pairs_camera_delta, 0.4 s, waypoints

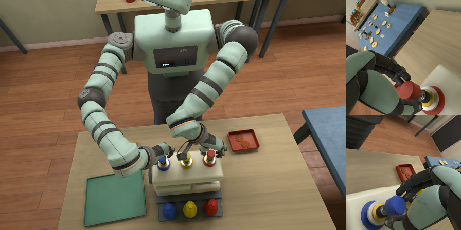R -37 148 670, 6 55 84, 80 -53 29, 33, tips 13 17 104, 20 62 105, 5 62 105. L 131 132 670, 5 55 83, -100 -1 7, 32, tips 13 -17 105, 20 -62 105, 6 -62 106. Base. Camera 903, -6 -55 -83

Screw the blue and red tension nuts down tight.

R: position x=-1 y=+0 z=+0 rotation rx=+0.0 ry=-0.1 rz=+0.7 grip=-10 thumb thumb_x=+0 thumb_y=+5 thumb_z=+0 index index_x=+0 index_y=-5 index_z=+0 middle middle_x=+0 middle_y=-4 middle_z=+0 | L: position x=+0 y=+0 z=+0 rotation rx=+0.1 ry=+0.4 rz=+0.4 grip=-12 thumb thumb_x=+0 thumb_y=-6 thumb_z=+0 index index_x=+0 index_y=+5 index_z=+0 middle middle_x=+0 middle_y=+7 middle_z=+0 | base forward=+0 left=+0 turn_left=+0.0
